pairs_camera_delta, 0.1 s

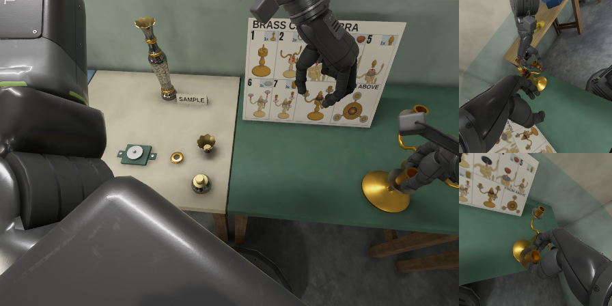R 341 42 424, 0 52 85, 63 -66 40, 28, tips 15 25 125, 24 68 126, 6 68 125, -10 40 66, -22 40 58. L 166 -115 436, 3 52 85, -84 -45 30, 36, tips 15 -21 124, 24 -73 126, 6 -72 125, -10 -40 66, -22 -39 59. Base. Head 35 57. Camera 609, -2 -52 -85

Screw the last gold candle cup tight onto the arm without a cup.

R: position x=+1 y=+0 z=+0 rotation rx=+0.1 ry=-14.5 rz=-23.4 grip=+1 thumb thumb_x=-1 thumb_y=-1 thumb_z=+0 index index_x=+0 index_y=+0 index_z=+0 middle middle_x=+0 middle_y=-1 middle_z=+0 ring ring_x=+0 ring_y=+0 ring_z=+0 little little_x=+1 little_y=-1 little_z=+1 | L: position x=+0 y=+0 z=+0 grip=+1 thumb thumb_x=+0 thumb_y=+0 thumb_z=+0 index index_x=+0 index_y=+0 index_z=+0 middle middle_x=+0 middle_y=+0 middle_z=+0 ring ring_x=+0 ring_y=+0 ring_z=+0 little little_x=+0 little_y=+0 little_z=+0 | base forward=+0 left=+0 turn_left=+0.0
